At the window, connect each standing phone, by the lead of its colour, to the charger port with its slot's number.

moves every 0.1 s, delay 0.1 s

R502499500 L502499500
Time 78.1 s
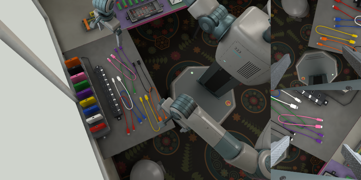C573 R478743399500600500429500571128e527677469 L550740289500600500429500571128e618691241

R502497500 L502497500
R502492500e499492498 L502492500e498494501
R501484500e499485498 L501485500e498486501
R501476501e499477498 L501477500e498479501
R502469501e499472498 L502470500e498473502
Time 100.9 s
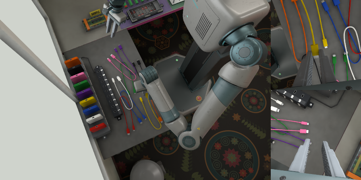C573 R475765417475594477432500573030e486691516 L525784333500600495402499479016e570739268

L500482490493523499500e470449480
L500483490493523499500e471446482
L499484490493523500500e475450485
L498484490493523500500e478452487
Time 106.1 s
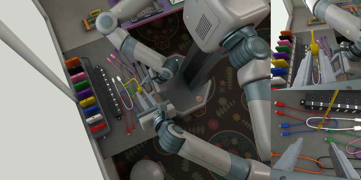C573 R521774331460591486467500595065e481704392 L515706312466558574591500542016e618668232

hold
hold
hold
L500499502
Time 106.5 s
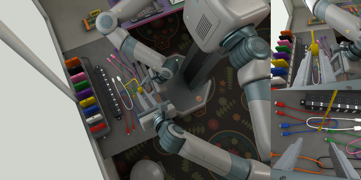C573 R521774331460591486467500595065e481704393 L515706312466558574591500543016e618668232

R500499503 L500499504
R499500503 L499499504
hold
hold
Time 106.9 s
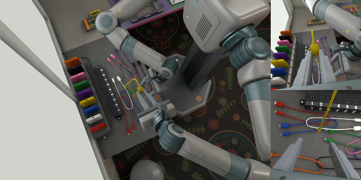C573 R520774332460591486467500595065e481704393 L515706312466558574591500542016e618668232

hold
hold
hold
R494507500500507501485
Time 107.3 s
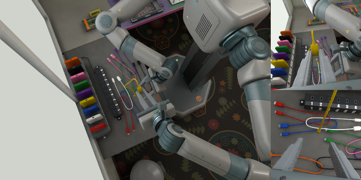C573 R520775332460591486467500595065e481704393 L515706312466558574591500543016e617668232

R486516498500512501470
R479522497500515501500 L501499502
R476522497499514501491
R476517497499510501500
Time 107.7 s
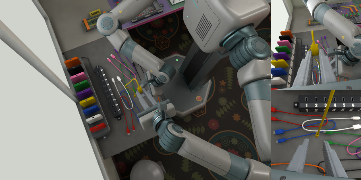C573 R515780331458590492479500598026e482707393 L515706312466558574591500543016e617668232

R479512498e497502506
R486506499
hold
hold
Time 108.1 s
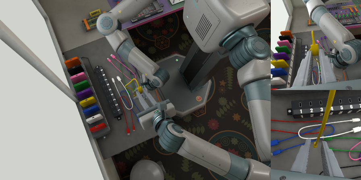C573 R509784330457590494486500599026e481709395 L515706312466558574591500543016e618668232

R500499501500500500474
hold
hold
hold
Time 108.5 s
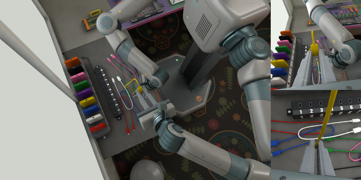C573 R509784330457590494486500599007e481709396 L515706312466558574591500543016e618668232

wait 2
R498490503500498500500 L497499494500494500500
R495480505500497500500 L493498487500487500500
R492471507500496500500 L491498480500481501500
R491467508500496500500 L490499476500478501500
R491465508500495500500e487474509 L488499474501477501500
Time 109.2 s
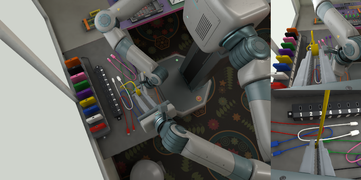C573 R507778331457590492483500598007e478704398 L512706308455558568583500555016e624668233

R487464507500495501500 L486499472501477501500
R480460505500494501500 L480500468501479501500e512498501
R470457503500493501500 L474503463500482501500e502497500
R459456499500493500500 L467504460500487501500e488497499
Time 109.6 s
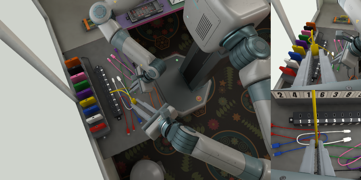C573 R502766333457590490476500597007e473694403 L507706297439557555567500574016e628668233

R452458495500493500500 L463506460e477499498
R448460492499494500500 L461508461e472501497
R446462490499494501500 L461508462e467501498
R445467488499494501500 L464508465
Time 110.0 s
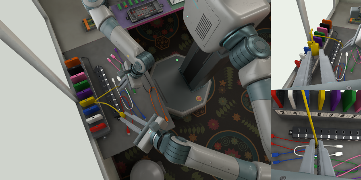C573 R486752331458590486469500595007e467682412 L494708284434556550561499580016e620668232

R447473488499494501500 L468507470
R456481488 L476505478
R466488491 L484504485
R475493492500498501500 L490503491
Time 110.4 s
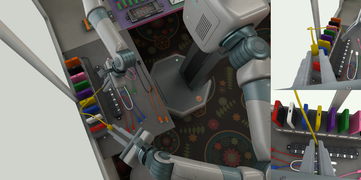C573 R469744327459590484463500593007e465677417 L484711274434556550560500580016e613669232

R477495493e500497500 L493503492
R473496490500498500500e500496500 L492504491
R466498487e501497497 L490506490
R464501487499499500500 L491508491
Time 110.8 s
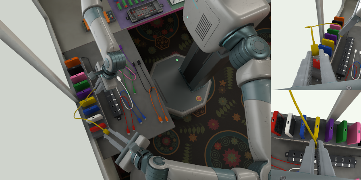C573 R460742324459590483462500592007e465676417 L481713271434556550560500580016e610670233

R467503487 L493508492
R472505489499499501500 L496507494
R478504491 L498506497
R486503495 L499504499
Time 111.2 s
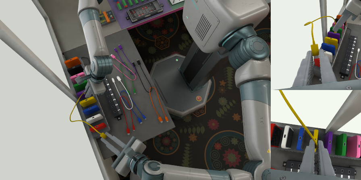C573 R449744319459590482461500592007e466677416 L478716268434556550560500580016e608672233

R493501498
hold
hold
hold
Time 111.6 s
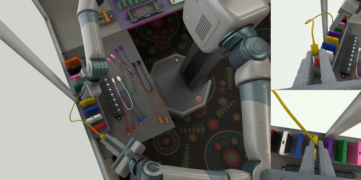C573 R446745318459589482460500592007e466678415 L477717267434556550560500580016e608672233

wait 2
R500508502
R499518502500500501500
R499525502
R500525501499500502500
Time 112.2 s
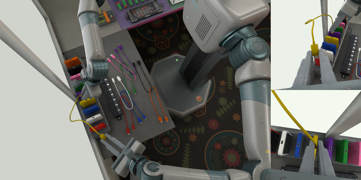C573 R446748318458589482460500592007e466679415 L478717267434556550560500580016e608672233

R500519501
R501514501e502508496
R501510502
R501509502
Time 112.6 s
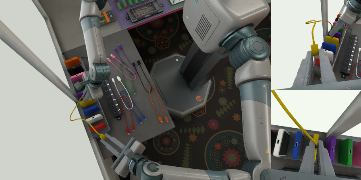C573 R445755318457588481460500592007e466684415 L477717267434556550560500580016e607672233

R501512502
R501514502 L500500501
R500514502
hold
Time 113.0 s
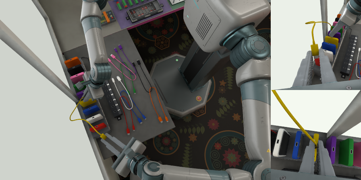C573 R446756318456588481460500592007e467685415 L478717267434556550560500580016e607672233

hold
R500510502
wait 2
R500505502
R500500502
R500497502
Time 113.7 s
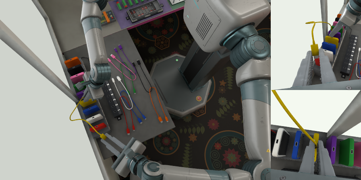C573 R446756318456588481460500592007e467685415 L478717267434556550560500580016e607672233

R500495502
R501494502
hold
hold
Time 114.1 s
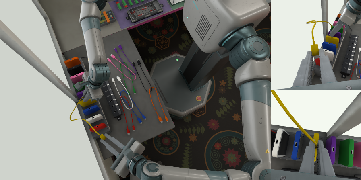C573 R445756318457588481460500592007e466685415 L477717267434556550560500580016e607672233

hold
hold
hold
R501502501
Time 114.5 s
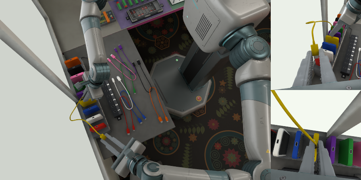C573 R445755318457588481460500592007e466684415 L477717267434556550560500580016e608672233

R501504502
R501504502
R501502502500500500512
hold
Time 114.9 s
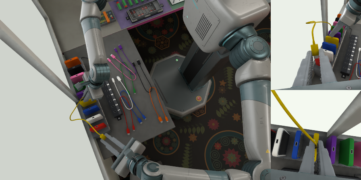C573 R446756318457588481460500592007e467685415 L477717267434556550560500580016e607672233

hold
R500499501
R501497502 L501500504
R506489504 L505505512
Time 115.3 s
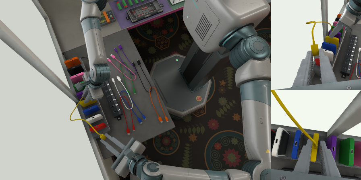C573 R445757318457589482460500592019e467686415 L477717267434556550560500580016e607672233

R514480507500500500503 L509513523
R528476514e497486505 L515523537
R543478521500500500503e496487509 L519530547
R554483528499499499500e495490513 L521534553
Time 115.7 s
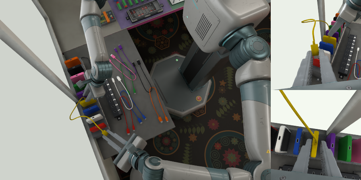C573 R451751321457588482460500592025e466681417 L480722275434556549560500580016e610673232

R558489533498497498500e494497519 L522535555
R552496538494493495500e490503537 L521535556
R543501540491489492500e489511552 L520535555500500499500e488494501
R530505538490488491500 L517531550e482491501
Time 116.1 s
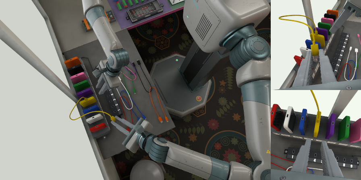C573 R469748330460589476456505590025e463681428 L488734292434556549560500580016e610673232

R520506532491489491500 L513525545e478494502
R515506527492489492500 L510522541500501500500
R514507526491489491500 L507523542
R515507529490488490500 L504526546
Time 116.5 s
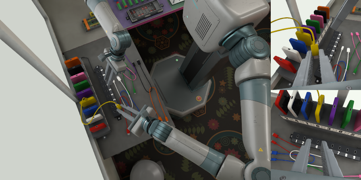C573 R476750341473588462446519582025e461686447 L492744306434557549560500580016e604674233

R516507534489486489500 L500528551
R518508538488485487500 L497530556
R519509541487484486500 L495531558
R520509541487484486500e519510576 L494532559
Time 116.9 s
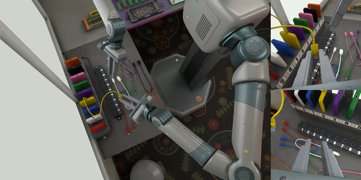C573 R481753350488586450438533571025e463691465 L493752321435557550561500580016e599689235

R521511537488486486500e520508565 L494532559
R523516530489488488500e519510550 L495532559
R523521519492491490500 L496530554
R521524507 L497524544
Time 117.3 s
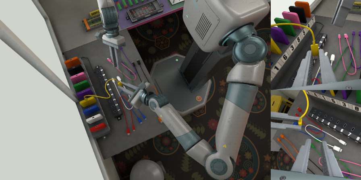C573 R488757362511578438434552554025e470694488 L491763340434557550560500580016e588709242

R516520498 L498516531
R510513496 L500509517
R505506497500499500500
hold
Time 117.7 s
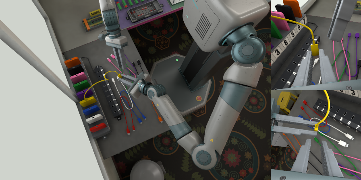C573 R493764363518574435435558549025e472700490 L490770353434557549560500580016e582722249

hold
hold
hold
hold
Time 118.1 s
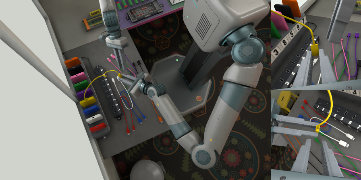C573 R494764363518574435434558548025e472700490 L490771353434557550560500580016e582722250

R502499500 L501499499
hold
R502499499 L501499499
hold
hold
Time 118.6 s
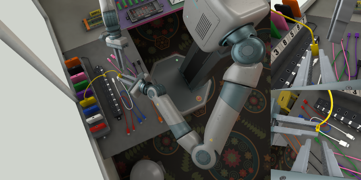C573 R494764363518574435434558548025e472700490 L490771353434557550560500580016e582722250

hold
R498500494500501500500
R494501488
R491502482501501501500
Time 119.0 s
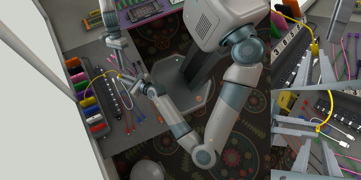C573 R493764361518574435434558548025e471700488 L490771353434557550560500580016e582722250

R489502480501501501500
R490501480
R490501483501501500500
R494500489
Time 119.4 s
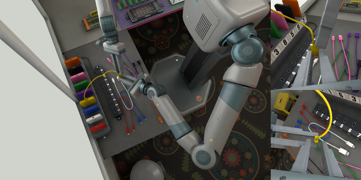C573 R489765355517575436435557550025e469701482 L490771353434557550560500580016e582722250

R497500494
hold
R501499500500501501475
hold
